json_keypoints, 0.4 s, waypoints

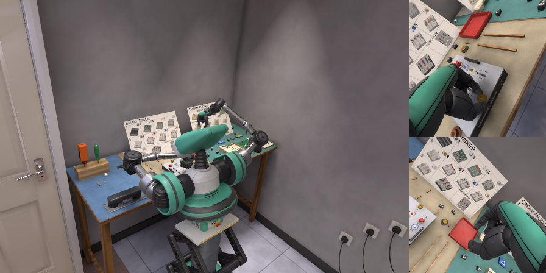R 470 -334 291, 3 1 -100, 98 17 3, 13, tips 15 28 124, 15 67 126, 6 44 74, -10 41 66, -21 39 59. L 367 -160 47, 0 0 -100, -85 52 0, 5, tips 17 -33 124, 18 -59 125, 7 -45 63, -11 -43 56, -22 -41 51. Base. Camera -785 764 1065, 66 -60 -45, -63 -77 8
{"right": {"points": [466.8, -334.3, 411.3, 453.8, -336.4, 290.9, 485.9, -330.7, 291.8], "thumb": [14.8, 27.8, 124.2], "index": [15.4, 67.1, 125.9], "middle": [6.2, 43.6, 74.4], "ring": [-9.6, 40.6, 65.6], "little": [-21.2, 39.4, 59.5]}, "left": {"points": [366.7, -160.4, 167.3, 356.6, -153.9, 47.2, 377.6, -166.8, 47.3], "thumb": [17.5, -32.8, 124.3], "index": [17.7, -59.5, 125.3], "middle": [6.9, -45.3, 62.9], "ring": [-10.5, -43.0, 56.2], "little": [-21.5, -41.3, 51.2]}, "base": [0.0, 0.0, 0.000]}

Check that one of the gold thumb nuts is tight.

{"right": {"points": [471.0, -375.3, 389.9, 456.7, -374.1, 269.5, 491.7, -376.3, 270.4], "thumb": [14.8, 25.8, 124.2], "index": [14.4, 68.1, 124.9], "middle": [6.2, 43.1, 74.1], "little": [-21.0, 39.4, 59.6]}, "left": {"points": [366.8, -160.6, 167.9, 355.9, -153.6, 47.9, 378.4, -167.4, 47.9], "thumb": [17.5, -31.8, 124.2], "index": [17.4, -60.6, 125.3], "middle": [6.9, -45.3, 62.8], "ring": [-10.8, -43.3, 55.8], "little": [-21.8, -41.5, 52.0]}}
